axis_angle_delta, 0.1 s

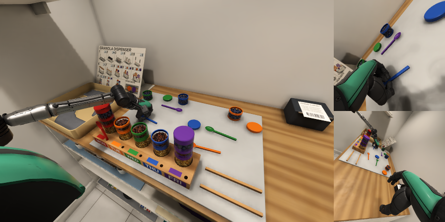R 496 -388 214, 9 24 -97, 36 90 25, 69, tips 15 5 124, 24 89 125, 6 89 126, -10 40 66, -21 40 59. L 513 401 7, 0 13 -99, -99 11 1, 0, tips 17 -35 106, 19 -55 108, 6 -43 70, -10 -41 63, -22 -40 57. Base. Head 29 31. Camera 139 43 439, 67 41 -61, 48 -88 -6

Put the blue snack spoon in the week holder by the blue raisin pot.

right position: 0.0 0.0 0.0; thumb: 0.0 0.0 0.0; index: 0.0 0.0 0.0; middle: 0.0 0.0 0.0; ring: 0.0 0.0 0.0; little: 0.0 0.0 0.0
left position: 0.0 0.0 1.5; rotation: 0.24 -0.97 -0.07 0.1; gripper: 0.1; thumb: 0.0 -0.1 -0.1; index: 0.0 0.1 -0.1; middle: 0.0 0.0 0.1; ring: 0.0 0.0 0.0; little: 0.0 0.0 0.0
base: 0.0 0.0 0.0
